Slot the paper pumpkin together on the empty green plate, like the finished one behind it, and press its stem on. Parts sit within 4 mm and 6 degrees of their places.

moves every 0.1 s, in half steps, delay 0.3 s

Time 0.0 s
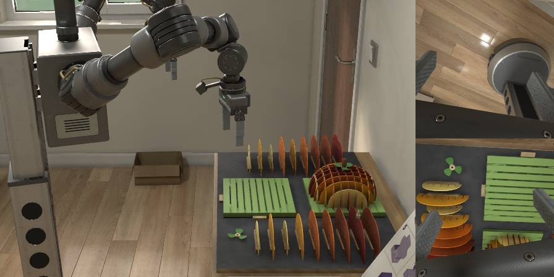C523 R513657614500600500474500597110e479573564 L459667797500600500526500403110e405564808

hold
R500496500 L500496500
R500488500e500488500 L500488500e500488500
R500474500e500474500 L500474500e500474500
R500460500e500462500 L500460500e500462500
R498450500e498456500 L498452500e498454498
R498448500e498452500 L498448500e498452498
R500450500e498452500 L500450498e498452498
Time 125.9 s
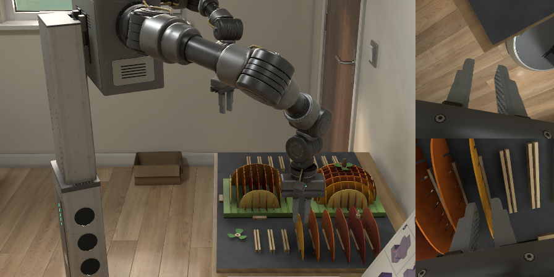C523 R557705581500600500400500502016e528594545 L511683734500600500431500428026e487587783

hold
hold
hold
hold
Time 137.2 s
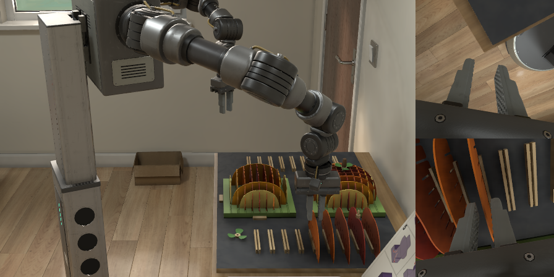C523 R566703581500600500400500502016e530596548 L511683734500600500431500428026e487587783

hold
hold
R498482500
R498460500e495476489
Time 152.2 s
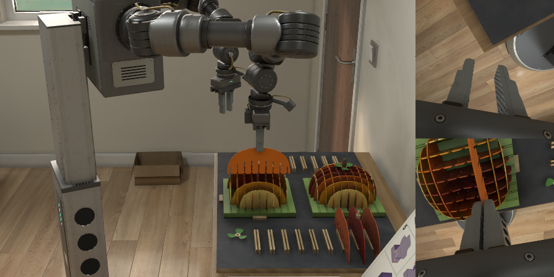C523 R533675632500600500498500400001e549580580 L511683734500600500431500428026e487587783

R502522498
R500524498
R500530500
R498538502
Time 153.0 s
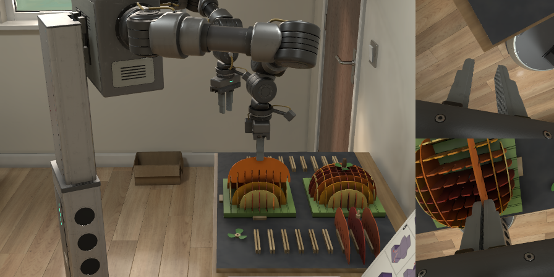C523 R533684632500600500498500400001e549585580 L511683734500600500431500428026e487587783

R500540498
R500534500
R500522500
hold
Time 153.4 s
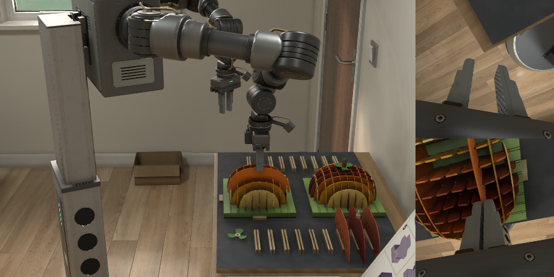C523 R533692632500600500498500400001e549592581 L511683734500600500431500428026e487587783

hold
hold
R500502500500500498512
hold
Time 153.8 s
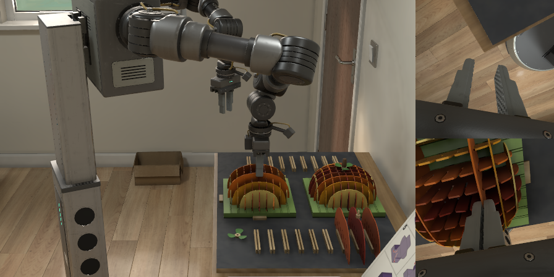C523 R533696632500600500498500400001e549595582 L511683734500600500431500428026e487587783

hold
hold
R500498500
R498488500
R498478498
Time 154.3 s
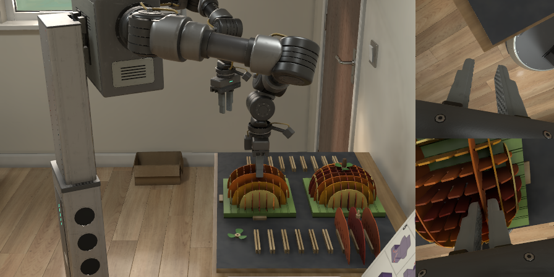C523 R533696632501600500498500400013e549596582 L511683734500600500431500428026e487587783

R498482486e498480486
R499494476
R500508480
R501518492
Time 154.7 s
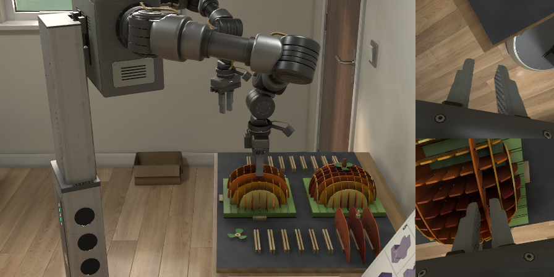C523 R533694632501600500498500400013e549594582 L511683734500600500431500428026e487587783

R500522500
R500522500
R500516500
hold
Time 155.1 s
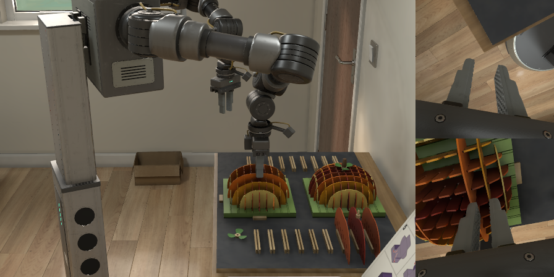C523 R533694628501600500498500400013e548594578 L511683734500600500431500428026e487587783

hold
hold
hold
R500488500
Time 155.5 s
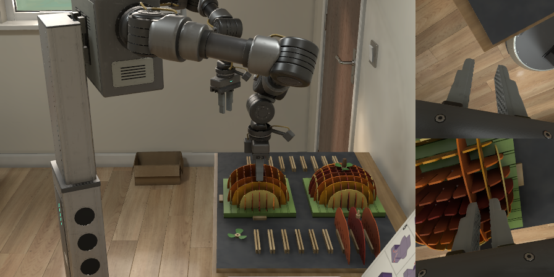C523 R533697628501600500498500400013e548595578 L511683734500600500431500428026e487587783

R504472498500504500500
R516466486500514500500
R531472470500526500513
R542482461500536500500
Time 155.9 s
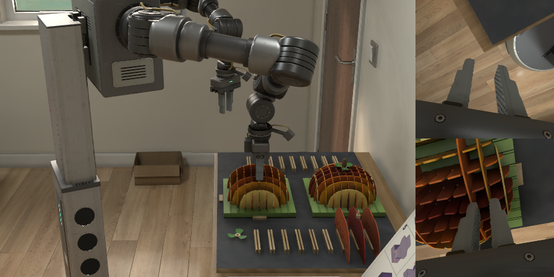C523 R533695628501600500498500400013e548595578 L511683734500600500431500428026e487587783

R545494456500540500500
R547500456500540500500
R547500458500540500500
R545500458500540500500e485488472
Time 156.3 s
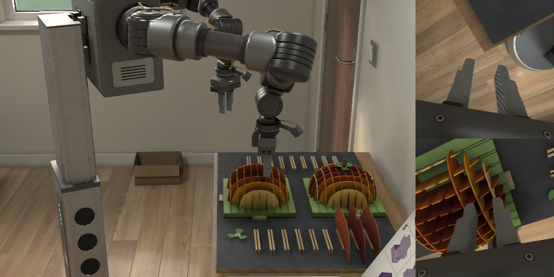C523 R539690622501600500479500402026e546590571 L511683734500600500431500428026e487587783

R545500458500540500500e485490474
R545500458500540500500
R545498458500540500500
R547500456500540500500
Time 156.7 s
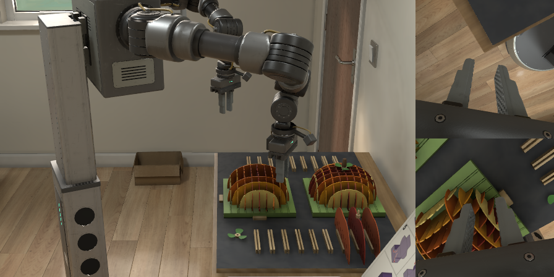C523 R549691614500600500452500412026e542589563 L511683734500600500431500428026e487587783

R547500456500540500500
R547500456500540500500
R545500458498540500500
R545500458498540500500
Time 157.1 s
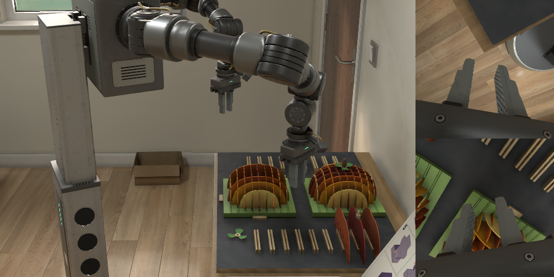C523 R559690605500600500429500429026e538588558 L511683734500600500431500428026e487587783

R545500456500540500500
R545500458500540500500
R547500458500540498500
R547498458500540498500
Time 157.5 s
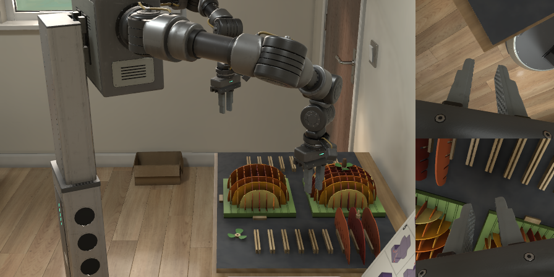C523 R568691596500600500412500452026e537589556 L511683734500600500431500428026e487587783

R545500458500540500500
R545506458500540500500e510500513
R544516461500538500500e510506517
R529526472500524500500
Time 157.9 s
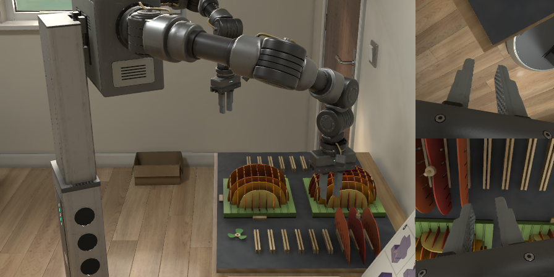C523 R578690587500600500402500479026e536589555 L511683734500600500431500428026e487587783

R513532488500512500500
R504524498
hold
hold
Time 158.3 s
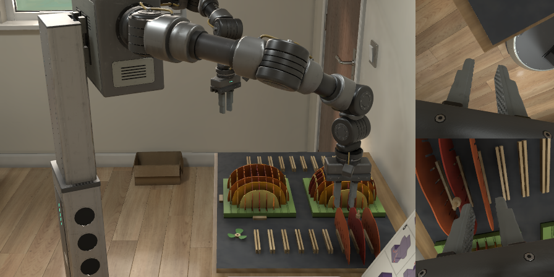C523 R585695580499600501400499501026e538591558 L511683734500600500431500428026e487587783

hold
hold
R500512500498500498490
R500524500
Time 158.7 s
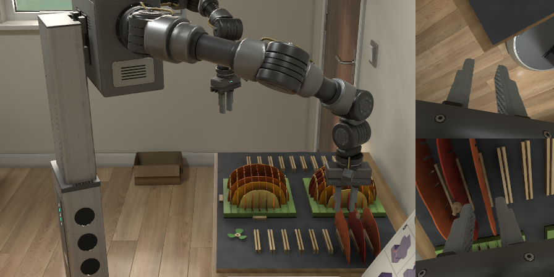C523 R585697580500600501400500502026e539593559 L511683734500600500431500428026e487587783

R500532500500500500500
R500530500
R500518500
R500506500
hold
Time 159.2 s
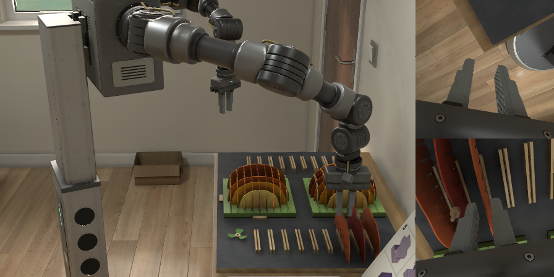C523 R585701580500600500400500502016e539595560 L511683734500600500431500428026e487587783

R498500500500500500484
hold
hold
hold
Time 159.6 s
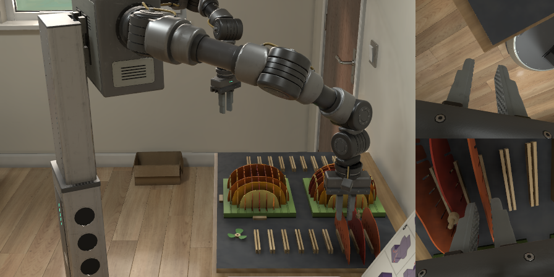C523 R585703580500600500400500502016e539597561 L511683734500600500431500428026e487587783

hold
hold
R500482500
R500460500
R498428502
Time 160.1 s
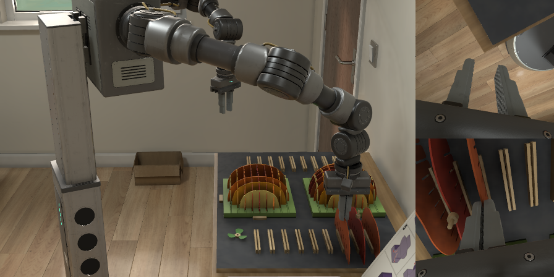C523 R585703580500600500400500502001e539597561 L511683734500600500431500428026e487587783

R495404507500496500500
R484392518500488500500
R474396533500478500500e487444479 Le502500500
R463422545498470500500
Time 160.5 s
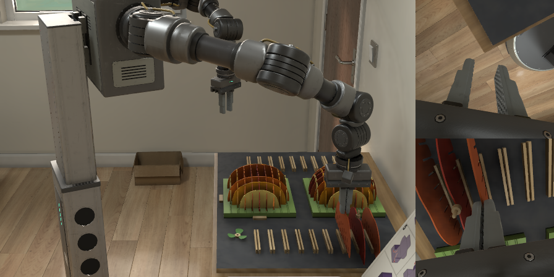C523 R585696580500600500400500502001e538593558 L511683734500600500431500428026e487587783

R456448556498462502500
R455474560500460502500
R455486562500460502500
R453496560500460502500
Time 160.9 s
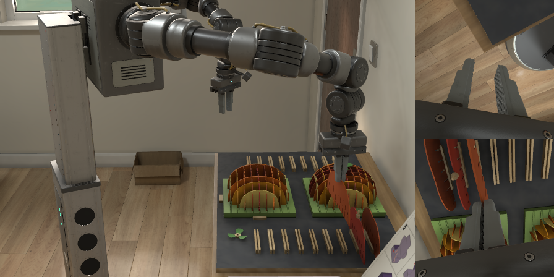C523 R580675586501600500401501488001e535582553 L511682734500600500431500428026e487587783

R453500560500458500500
R453502560500460500500
R453500560500460500500e517492528
R453500560500460502500
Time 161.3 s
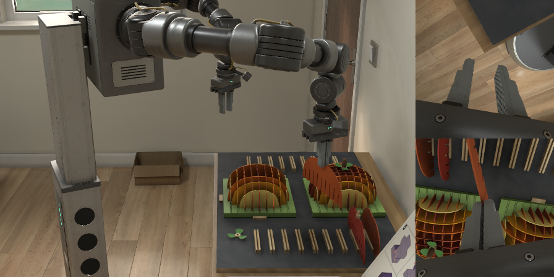C523 R571672598500600500408500461001e536580555 L511683734500600500431500428026e487587783

R453498560502460502500
R453500560502460502500
R453500560500460500500
R453500560500460500500
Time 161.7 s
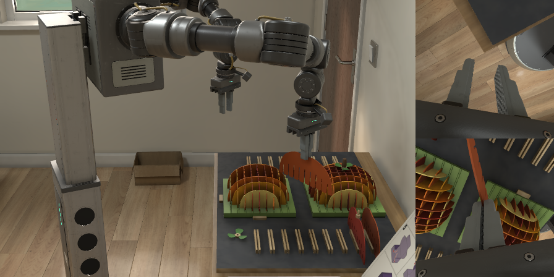C523 R562672611500600499423500436001e540579560 L511683734500600500431500428026e487587783

R455500560500460500500
R455500560500460500500
R453500560500460502500e524496564
R453500560500460502500e524496564
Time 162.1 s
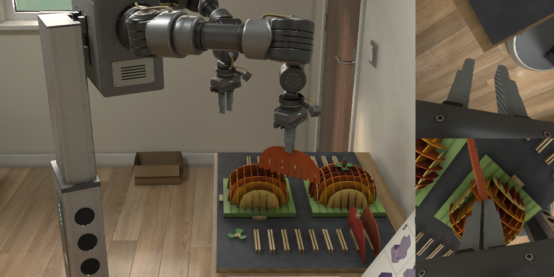C523 R552672623500600500444500417001e544580568 L511683734500600500431500428026e487587783

R453498560500460500500e522498568
R453498562502460500500e519496574
R455502558500462500500e517488578
R467512542500472502500e512488563
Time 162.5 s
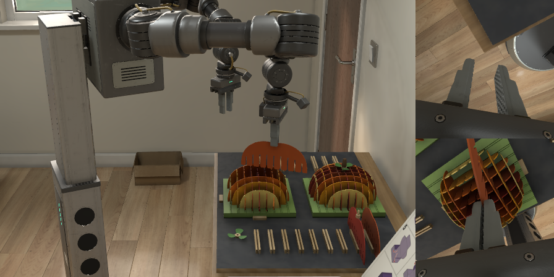C523 R543672635500600500470499405001e549579581 L511683734500600500431500428026e487587783

R481520524500484500500e507498541
R493516509502494500500
hold
hold
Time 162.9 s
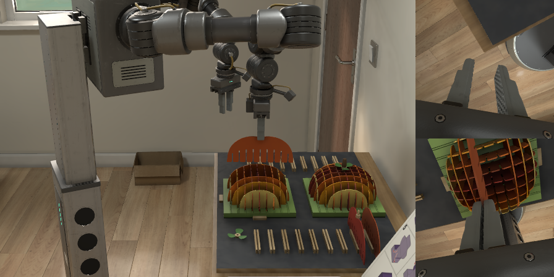C523 R534673646500600499495499400001e553578596 L511683734500600500431500428026e487587783

R500500500500500500500
hold
R500504502
R500512500
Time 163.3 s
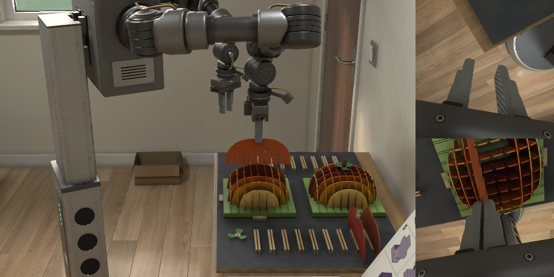C523 R533675647500600500498500400001e553578597 L511683734500600500431500428026e487587783

R500520498
R500524498
R500528500
R498534500
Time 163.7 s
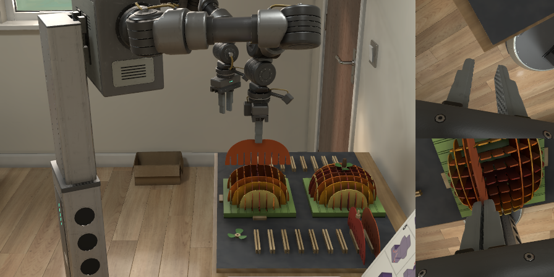C523 R533676648500600500498500400001e553579598 L511683734500600500431500428026e487587783

R498540500
R500544500
R502544500
R500544500
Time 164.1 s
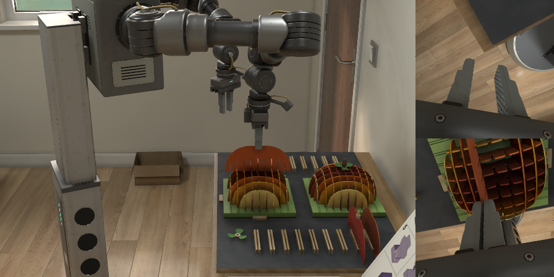C523 R533682648500600500498500400001e553584598 L511683734500600500431500428026e487587783

R500540500
R500536500
R500528500
hold
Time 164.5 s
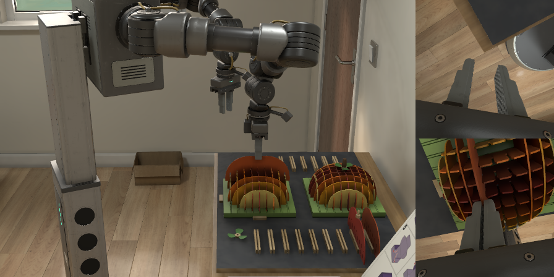C523 R533690648500600500498500400001e553591599 L511683734500600500431500428026e487587783

hold
hold
R500500500500500500512
hold
